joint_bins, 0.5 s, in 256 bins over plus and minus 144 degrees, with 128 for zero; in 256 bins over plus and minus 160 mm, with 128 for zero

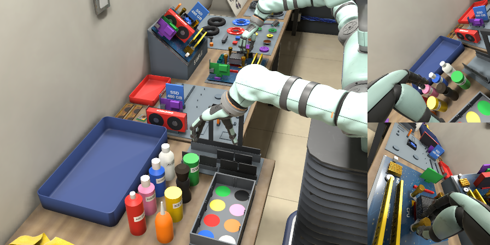R joints 66 97 -68 82 154 -62 -47, 524 -463 62, 0 0 -100, 64 76 0, 14, tips 13 26 105, 20 53 105, 5 53 106. L joints 69 128 -46 123 -90 66 -172, 424 406 234, -6 0 -100, -100 -1 6, 81, tips 13 10 103, 18 -89 104, 3 -90 105. Torso joints 159. Base. Camera 216 1151 841, 30 -76 -58, -94 -34 -4

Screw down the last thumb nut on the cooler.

132 125 125 123 134 118 120 0 129 137 125 127 126 128 128 126 126 128 128 128 128 128 128 128 255 128 128 128 128 128 128 128 128 128 127 128 128 128
